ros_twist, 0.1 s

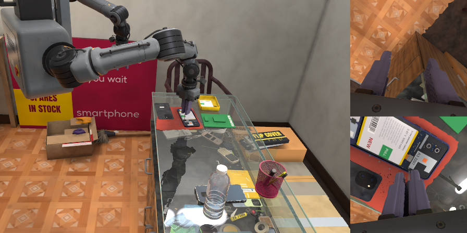R 551 -257 1024, 0 0 -100, 30 -95 0, 9. L 474 253 1061, 0 -1 -100, 100 0 0, 50. Base. Camera -258 -1244 1723, 52 69 -50, 82 -56 9

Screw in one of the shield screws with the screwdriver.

right_twist: {linear: {x: -0.003, y: 0.000, z: -0.008}, angular: {x: -0.02, y: 0.02, z: 2.28}}
right_gripper: {position: 0.000}
left_twist: {linear: {x: 0.000, y: 0.000, z: 0.000}, angular: {x: 0.00, y: 0.00, z: 0.00}}
left_gripper: {position: 0.050}
cmd_vel: {linear: {x: 0.000, y: 0.000}, angular: {z: 0.00}}
